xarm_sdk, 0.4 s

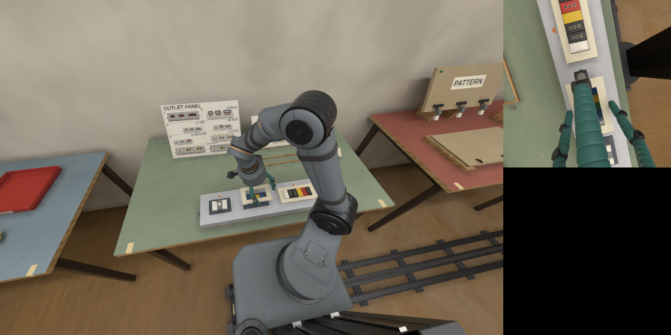R 387 46 109, 1 -26 -97, -87 -49 12, 95. Base. Camera 14 156 762, 62 -11 -78, -17 -99 0
arm.set_servo_cartesian([386.7, 46.3, 109.4, 173.0, -13.3, -59.0])
arm.set_gripper_position(633)
base.move(0.0, 0.0, 0.0)

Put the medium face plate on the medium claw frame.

arm.set_servo_cartesian([379.6, 49.2, 105.6, 172.6, -12.8, -59.1])
arm.set_gripper_position(602)
base.move(0.0, 0.1, 0.0)
